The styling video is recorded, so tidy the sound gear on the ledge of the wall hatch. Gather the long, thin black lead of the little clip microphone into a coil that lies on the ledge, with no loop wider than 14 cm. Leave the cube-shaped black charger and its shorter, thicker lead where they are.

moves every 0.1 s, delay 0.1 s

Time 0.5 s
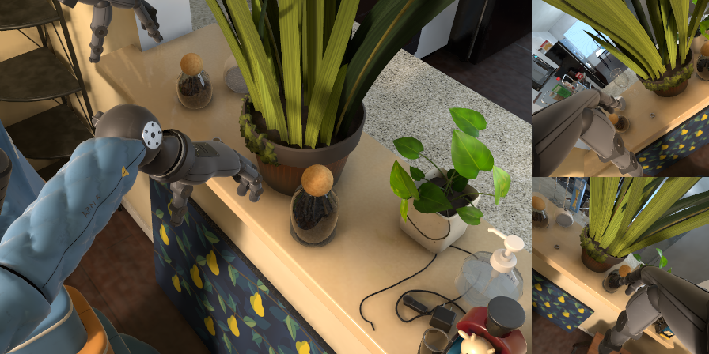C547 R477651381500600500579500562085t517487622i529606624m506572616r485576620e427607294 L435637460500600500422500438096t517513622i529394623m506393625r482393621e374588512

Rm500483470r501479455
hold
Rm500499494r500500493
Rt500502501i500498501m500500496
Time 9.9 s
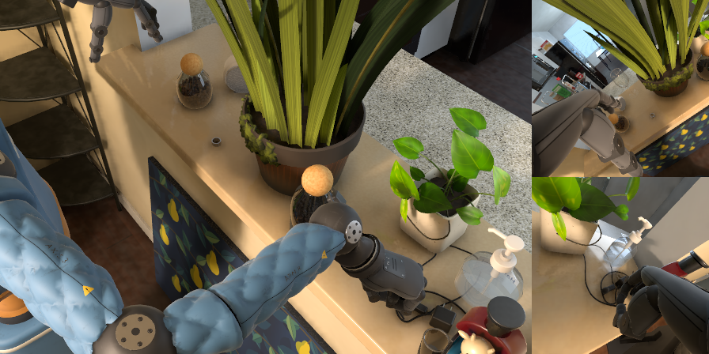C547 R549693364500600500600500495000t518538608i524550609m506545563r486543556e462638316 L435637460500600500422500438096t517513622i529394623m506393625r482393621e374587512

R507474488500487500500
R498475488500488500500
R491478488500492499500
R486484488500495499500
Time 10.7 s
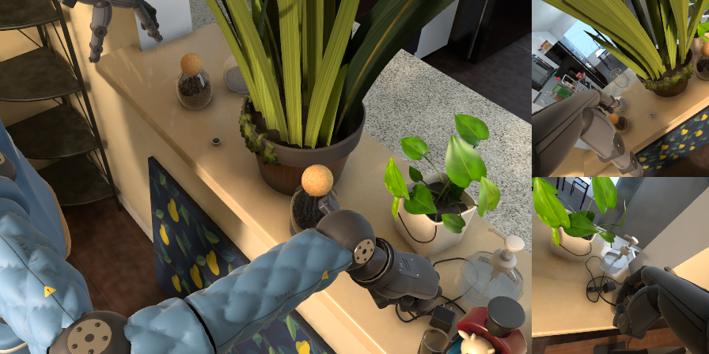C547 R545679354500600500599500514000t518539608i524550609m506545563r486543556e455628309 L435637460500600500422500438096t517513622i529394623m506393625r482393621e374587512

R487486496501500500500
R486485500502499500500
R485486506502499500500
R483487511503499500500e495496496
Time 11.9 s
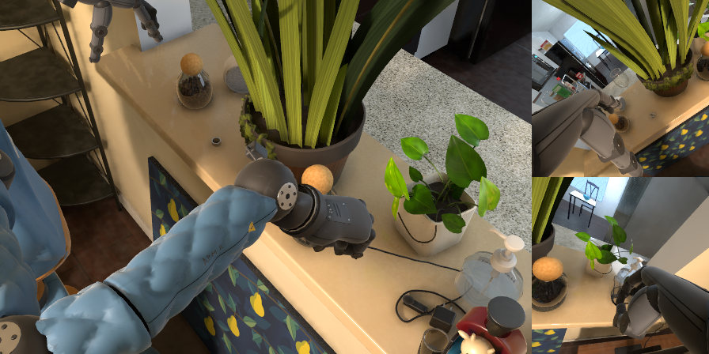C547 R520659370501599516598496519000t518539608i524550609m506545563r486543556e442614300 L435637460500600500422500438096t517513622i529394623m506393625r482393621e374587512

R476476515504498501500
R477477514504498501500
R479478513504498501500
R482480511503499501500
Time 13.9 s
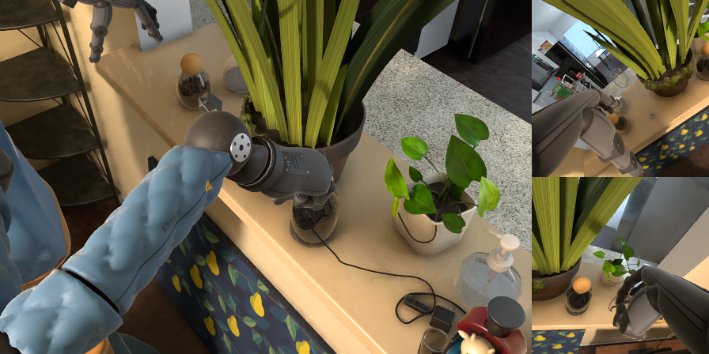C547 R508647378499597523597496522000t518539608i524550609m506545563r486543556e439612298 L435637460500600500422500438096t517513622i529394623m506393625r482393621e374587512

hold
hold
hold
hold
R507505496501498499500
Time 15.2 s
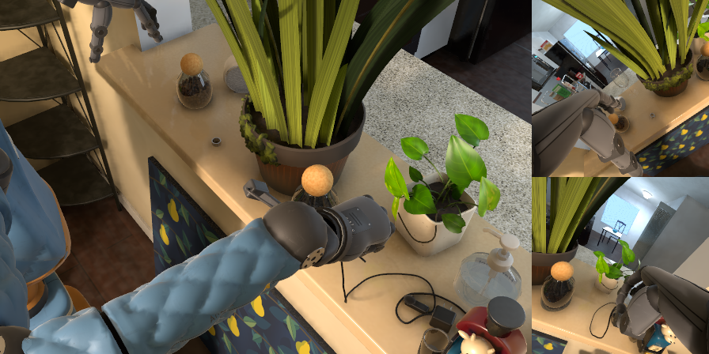C547 R528657364506597525583481552000t518539608i524550609m506545563r486543556e440616298 L435637460500600500421500438096t517513622i529394623m506393625r482393621e374587512

R521502484493487488500
R519501487491488487500
R517500490489489487500
R515498493488491488500
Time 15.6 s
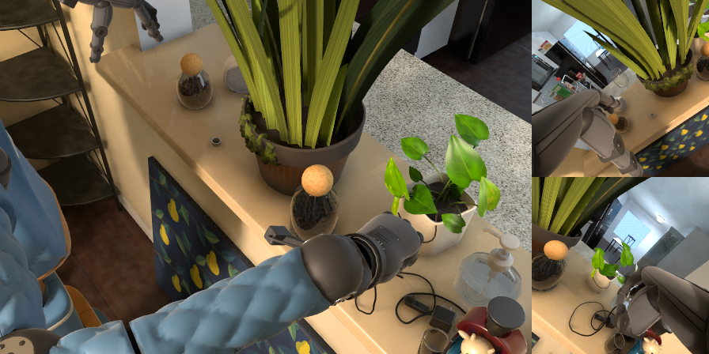C547 R538659357520596517567474569000t518539608i524550609m506545563r486543556e443620300 L435637460500600500421500438096t517513622i529394623m506393625r482393621e374587512

R513496496488493488500
R511497498487494488500
R510497499486494488500
R509497500486495488500
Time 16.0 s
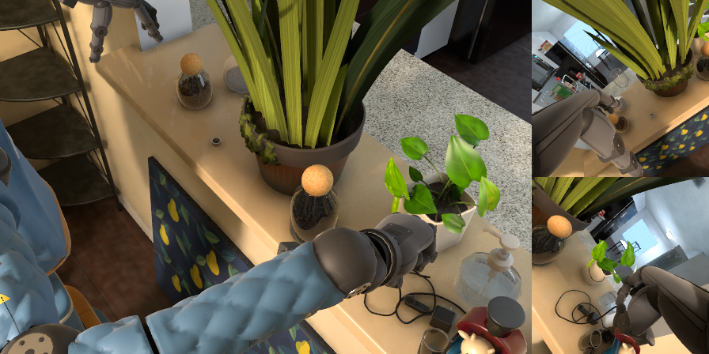C547 R545658355536593502554477581000t518539608i524550609m506545563r486543556e447622302 L435637460500600500422500438096t517513622i529394623m506393625r482393621e374587513

R508497501486495488500
R506496503486495488500
R505497504485495489500
R505498505485494490500
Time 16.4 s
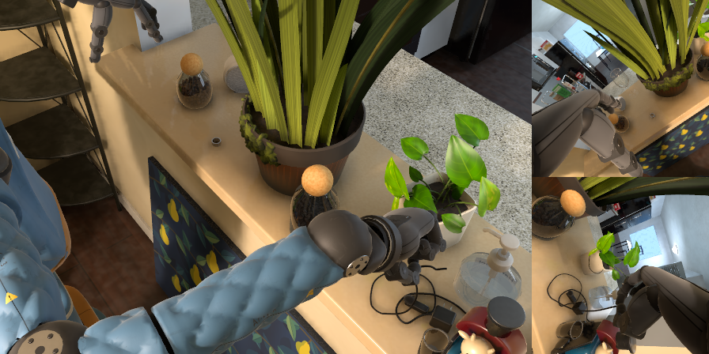C547 R550657355553584486544487589000t518539608i524550609m506545563r486543556e448622303 L435637460500600500422500438096t517513622i529394623m506393625r482393621e374587513

R504499507486492490500
R502500508486491491500
R500503509486490492500
R497511512487489492500
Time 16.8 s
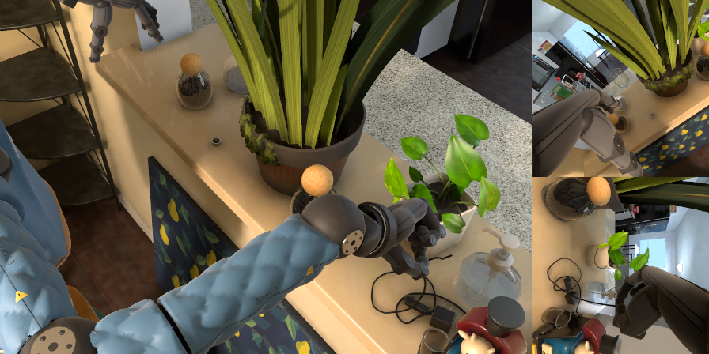C547 R553658358566571476532502595000t518539608i524550609m506545563r486543556e450624305 L435637460500600500422500438096t517513622i529394623m506393625r482393621e374587512

R495519515489487493500
R493526517491486495500
R492530517492486495500
R491531518493486495500
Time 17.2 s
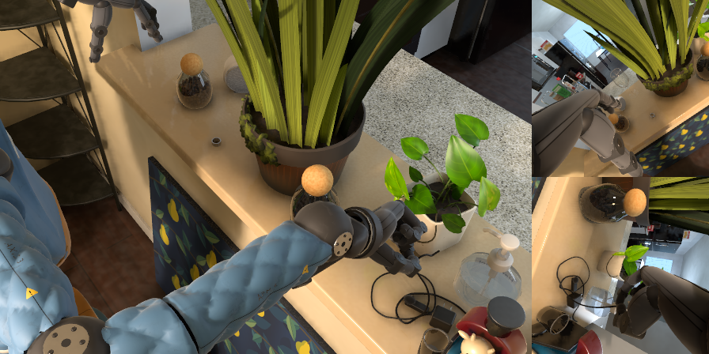C547 R552667364577561480513515598000t518539608i524550609m506545563r486543556e452625306 L435637460500600500422500438096t517513622i529394623m506393625r482393621e374587512

R491531518493486496500
R493528519493485495500
R494525520493485494500
R496520518493484493500
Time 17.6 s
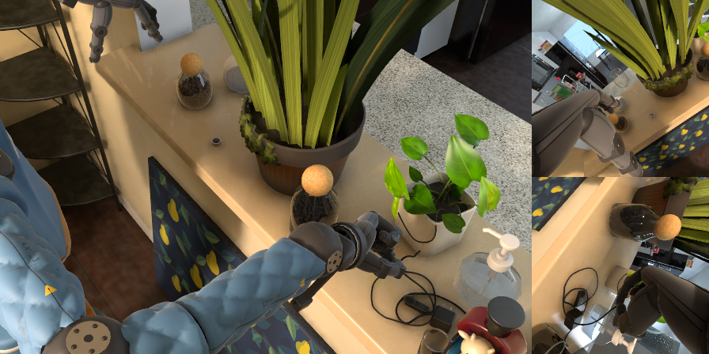C547 R550680373585553492493526596000t518539608i524550609m506545563r486543556e454628307 L435637460500600500421500438096t517513622i529394623m506393625r482393621e374587512

R498516516493484493500
R499513514493484493500
R500511513494484493500
R500510511494483493500
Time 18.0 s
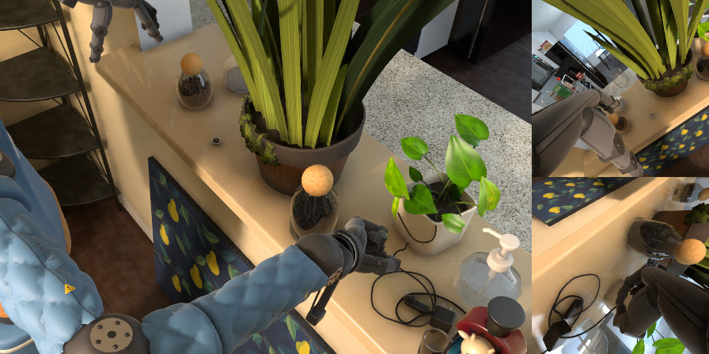C547 R550689381590543511472538588000t518539608i524550609m506545563r486543556e458633311 L435637460500600500422500438096t517513622i529394623m506393625r482393621e374587512

R501510509494483493500
R501510509496482493500
R501510508497482493500
R500509505499484495500
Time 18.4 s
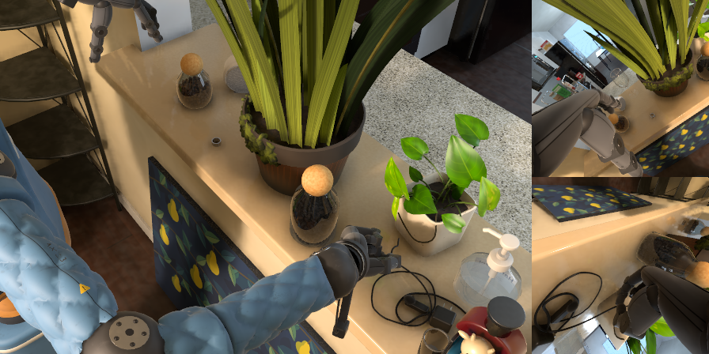C547 R551693385589536529456546577000t518539608i524550609m506545563r486543556e459636313 L435637460500600500421500438096t517513622i529394623m506393625r482393621e374587512

R499508504501486498500
R497508500503487502500e501524509
R492509493505488508500e498531509
R487511482505490513500e497528508
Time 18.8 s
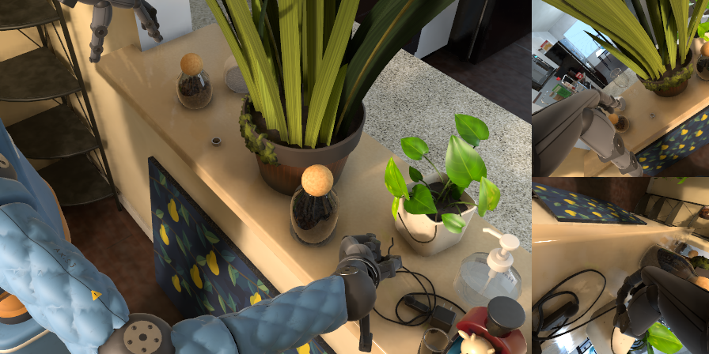C547 R550698387580535548440544567000t518539608i524550609m506545563r486543556e461644317 L435637460500600500421500438096t517513622i529394623m506393625r482393621e374587512

R484508476504492515500e499520507
R481505472503493517500e500514507
R479503470502493517500e502510507
R478502470500494518500
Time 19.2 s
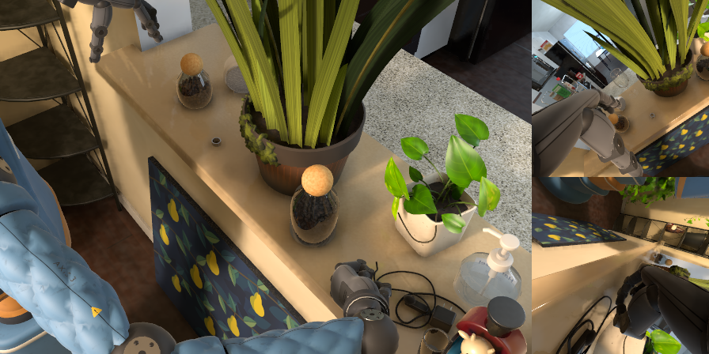C547 R542702374561551561423521560000t518539608i524550609m506545563r486543556e460654320 L435637460500600500421500438096t517513622i529394623m506393625r482393621e374587512

R479501471499494518500
R484499476499496515500
R491498489499498508500
hold
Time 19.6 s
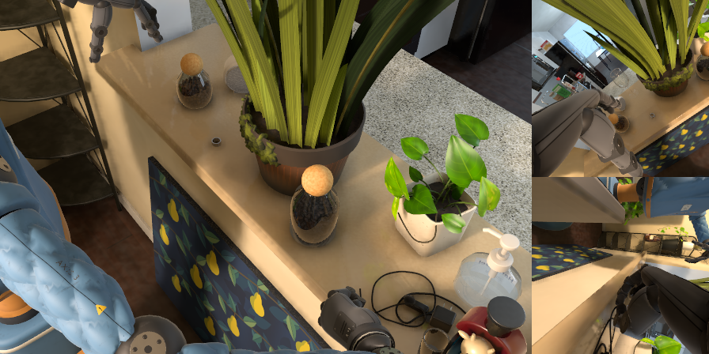C547 R535704364546562564417505555000t518539608i524550609m506545563r486543556e461654322 L435637460500600500421500438096t517513622i529394623m506393625r482393621e374588512

hold
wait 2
R498498500t501505497i500494496m500500501
Rt500499498i500502498m500499504r500499504
Rt500492500i501511500m500499508r500499505
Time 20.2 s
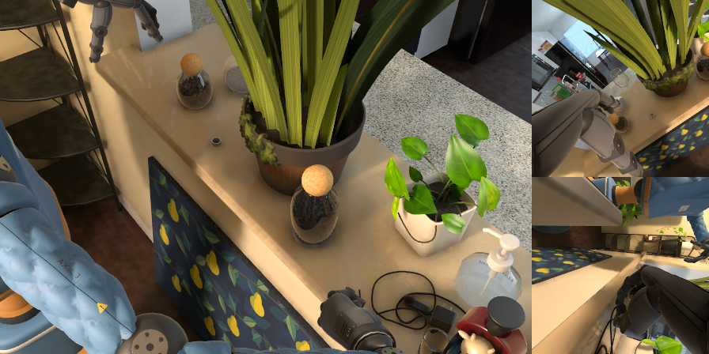C547 R535704364545562564417505555000t518539608i524550609m506545563r486543556e462654322 L435637460500600500422500438096t517513622i529394623m506393625r482393621e374588512

Rt500489501i501514500m500499510r500497507
Rt500491501i501512501r500498507
hold
Ri500502500
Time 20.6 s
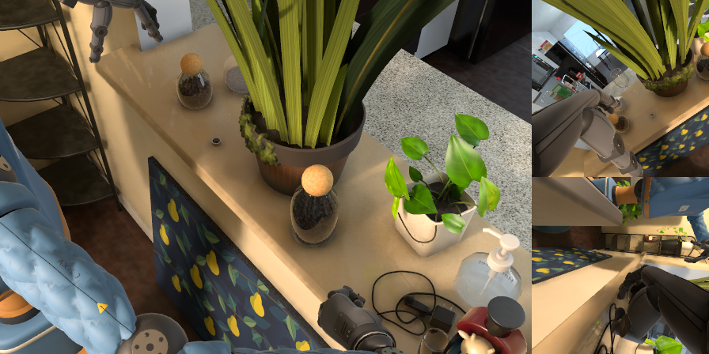C547 R535704364545562564417505555008t517529608i526564609m506544574r487539565e462654322 L435637460500600500422500438096t517513622i529394623m506393625r482393621e374588512

Rr500501501
R495493497
R490482489
R487475486498502502500
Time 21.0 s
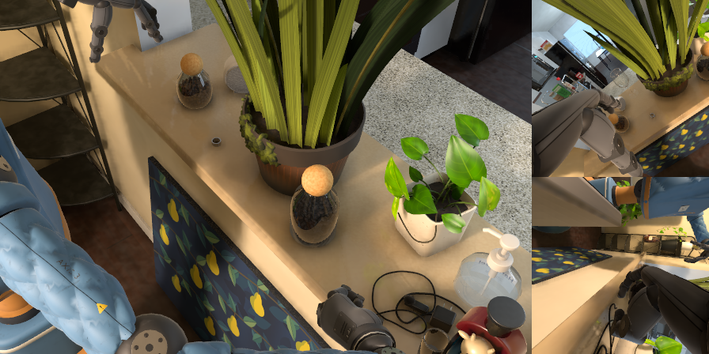C547 R534702363545562564417505555010t517528607i526565609m506544575r487540567e460651319 L435637460500600500421500438096t517513622i529394623m506393625r482393621e374588512

R488476490495506506500e490481481
R491481497492512510500
R495487502490516514500
R496491505489519516500
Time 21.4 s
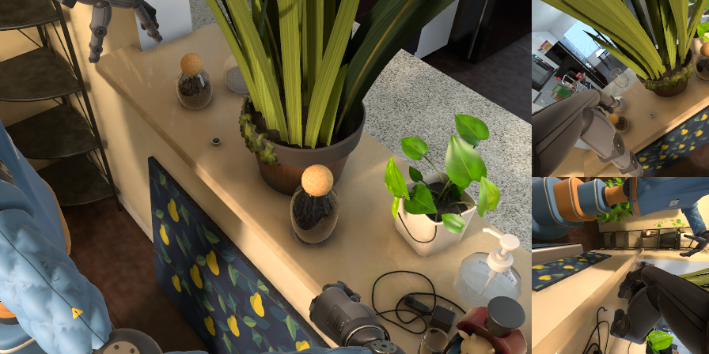C547 R531694359546571554422502563010t517528607i526565609m506544575r487540567e457643312 L435637460500600500421500438096t517513622i529394623m506393625r482393621e374587512

R497493505489521516500
R497495503489522515500
R497495503490522514500
R497495504491523513500
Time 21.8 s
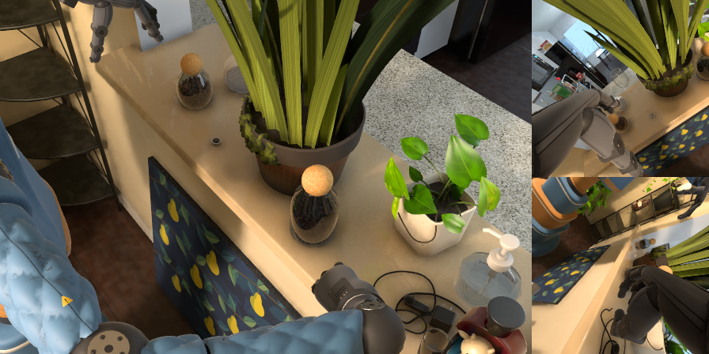C547 R530693360538590524449499586010t517528607i526565609m506544575r487540567e456635310 L435637460500600500422500438096t517513622i529394623m506393625r482393621e374588512

R497496504491524512500
R498496504492525511500
R498497503493526511500
R498497503494526510500
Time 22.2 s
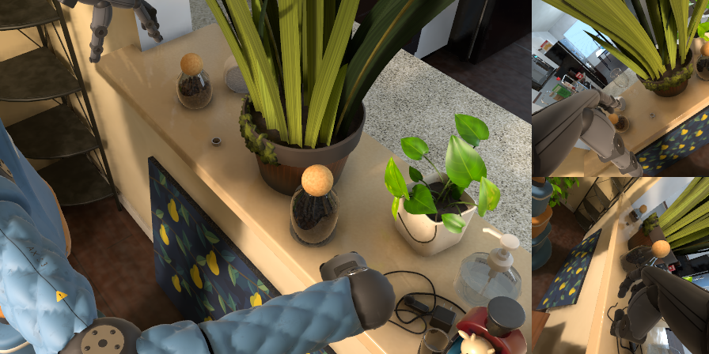C547 R530692361527596502478504598010t517528607i526565609m506544575r487540567e456632310 L435637460500600500421500438096t517513622i529394623m506393625r482393621e374587512

R499498503494526509500
R499498502495527508500
R499498501496528506500
R500498501496528505500
